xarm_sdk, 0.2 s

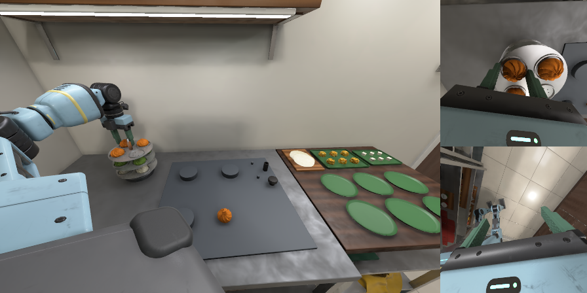R 314 -386 1153, 0 0 -100, 0 -100 0, 110. L 236 769 990, 0 0 -100, 61 -79 0, 54. Base. Head 49 32. Camera 181 68 1313, 56 64 -52, 75 -66 0
right.set_servo_cartesian([314.0, -385.9, 1153.3, 180.0, 0.0, 0.0])
right.set_gripper_position(850)
left.set_servo_cartesian([236.2, 769.3, 989.6, -179.9, -0.1, 37.4])
left.set_gripper_position(420)
base.move(0.0, 0.0, 0.0)
head.move(48.8, 31.6)

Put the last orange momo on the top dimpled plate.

left.set_servo_cartesian([237.0, 768.6, 997.6, -179.9, -0.1, 37.3])
base.move(-0.1, 0.1, 0.0)
